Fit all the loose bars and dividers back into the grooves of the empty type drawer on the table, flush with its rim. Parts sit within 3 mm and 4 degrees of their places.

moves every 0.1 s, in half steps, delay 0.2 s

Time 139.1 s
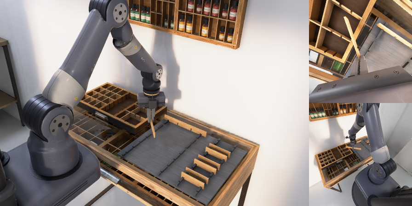C531 R501683517500600499599500511003e468557477

R480498544501536498500
R480500544500538500500
R480500544502536501500
R480498544502536501500
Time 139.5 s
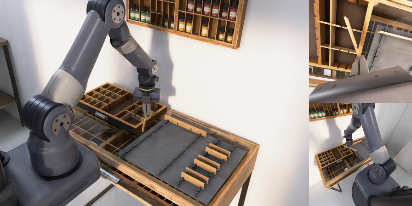C531 R496683527501600500599499483003e465560482

R480498544500536500500
R480500539500534500500
R482502536500530500500
R487504530502524501500
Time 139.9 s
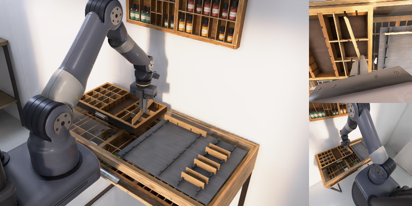C531 R492683537500600500590500457003e462563487

R491506522503518499500
R491506513501514498500
R494504508500508500500
R498502504500504500500
